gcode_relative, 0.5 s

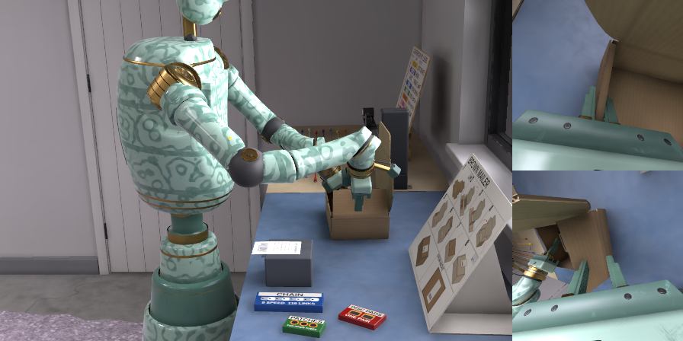R 513 -183 126, -4 52 -85, 9 -85 -52, 33. L 508 81 25, 56 4 -83, 9 -100 2, 9. Base. Camera 481 -1861 702, -13 95 -28, 99 13 -4

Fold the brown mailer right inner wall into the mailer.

T1 G91 G1 X-1.8 Y44.0 Z-41.6 A-9.1 B-3.4 C-0.5 S62.3
T2 G91 G1 X-0.3 Y-1.0 Z0.2 A1.8 B0.3 C-0.1 S0.5
